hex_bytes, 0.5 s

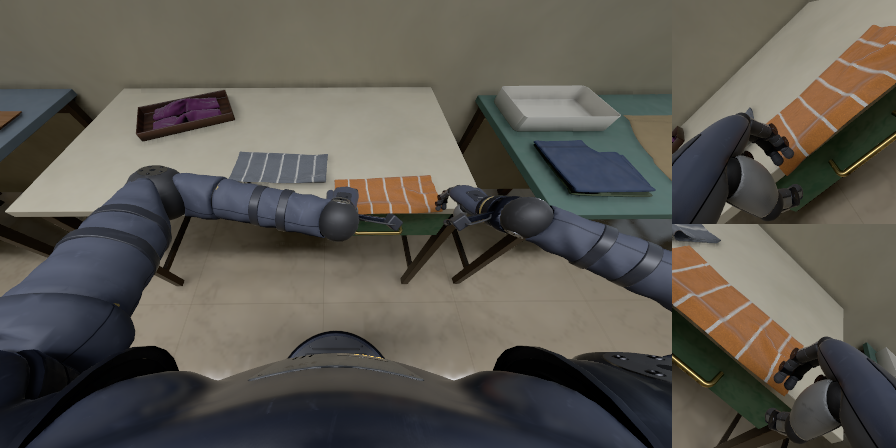R 298 502 354, -3 99 17, -16 -17 97, 29, tips 15 25 125, 24 69 125, 6 69 125, -10 40 66, -21 40 59. L 34 501 349, 2 99 16, -11 17 -98, 30, tips 15 -25 124, 23 -70 125, 6 -70 125, -10 -40 66, -21 -39 60. Base. Head 0 57. Camera 1403, 0 84 54, 100 0 0

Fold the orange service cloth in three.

81C85395239480F8067B18007D380080082D80080082D80080080080080080080081978F95EC6A7FA8007A68008268008007DA8008007DA800800800800800800800800800800800800
